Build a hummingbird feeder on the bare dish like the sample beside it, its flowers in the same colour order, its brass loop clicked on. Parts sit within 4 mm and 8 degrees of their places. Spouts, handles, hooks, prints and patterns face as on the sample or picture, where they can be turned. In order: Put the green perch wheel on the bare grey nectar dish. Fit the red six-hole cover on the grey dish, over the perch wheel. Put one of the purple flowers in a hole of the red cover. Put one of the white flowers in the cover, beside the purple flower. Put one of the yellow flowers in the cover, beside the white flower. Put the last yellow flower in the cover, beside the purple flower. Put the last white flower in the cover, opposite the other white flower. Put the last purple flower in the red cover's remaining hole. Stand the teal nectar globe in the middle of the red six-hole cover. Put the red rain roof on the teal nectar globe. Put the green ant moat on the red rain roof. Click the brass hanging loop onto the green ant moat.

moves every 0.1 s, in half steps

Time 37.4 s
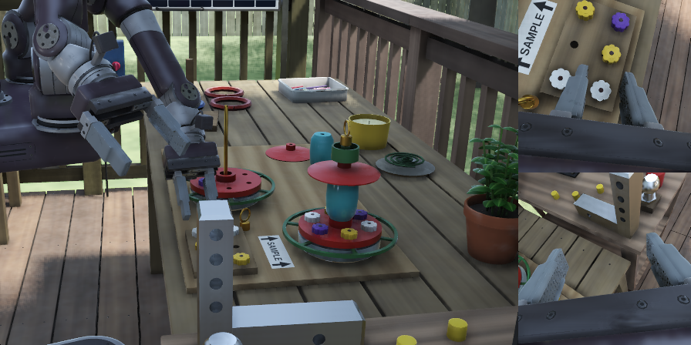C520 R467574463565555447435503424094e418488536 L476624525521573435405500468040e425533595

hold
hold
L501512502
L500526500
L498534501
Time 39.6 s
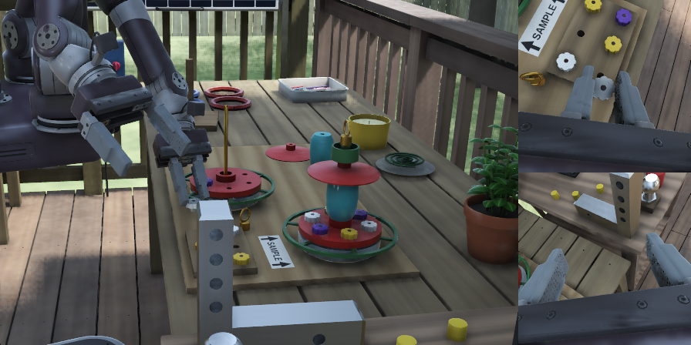C520 R468574463565555447435504424094e418488535 L472618533529572437410500457028e419527599

L482462599501468502500
L495470606501468502500
L506478609503468501500
L512488612503468501500
L517498612500468500500
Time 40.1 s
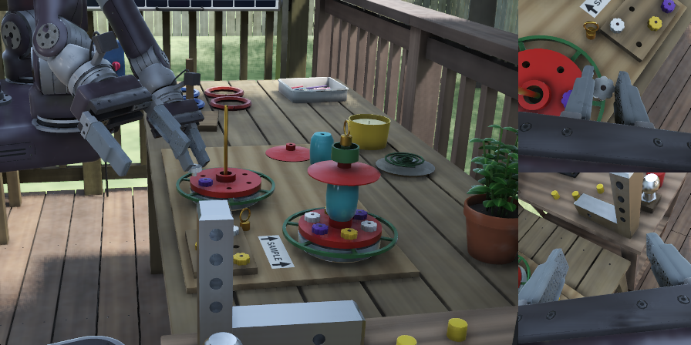C520 R467574463565555447435504424094e418488535 L472612561545572448425499434028e407519615

L518508607500468500500
Re500498500 L514516595502470499500e477512536
L509518573503478501500
L505516550501484502500
L503510526500492500500
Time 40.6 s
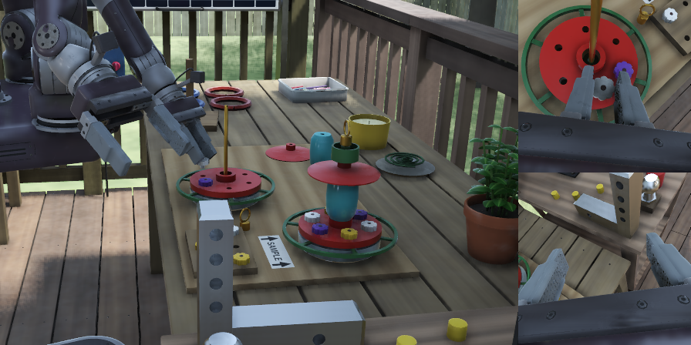C520 R467574463565555447435504424094e418488535 L474616580554573458440499420028e402521623

hold
hold
L499498503
L499500503500498500500
L501506502500496500500e503504496
Re501498497 L499514503500492500500e498514497
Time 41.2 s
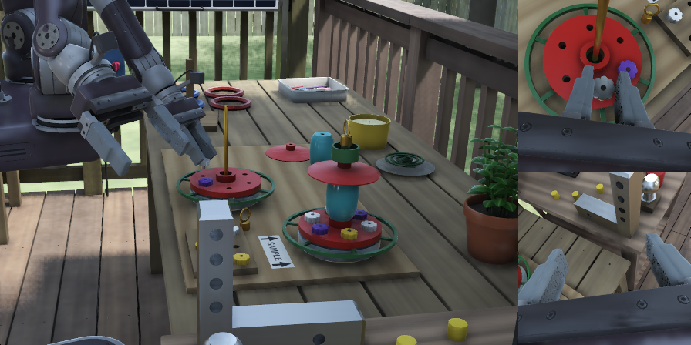C520 R467574463565555447435503424094e418488535 L475616580555573459441500419028e401522624

L499520503e500516496
Re500498500 L499522503500496500500e504516495
L499522503e511510491
L497522504e512510493
L495524503e512510493
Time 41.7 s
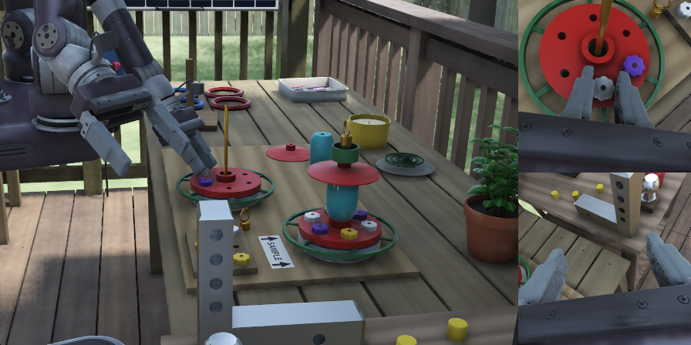C520 R467574463565555447435503424094e418488535 L474622580557573461444500417028e403525622

L496524505
L496520505
hold
L497508502
L497498499e503490496
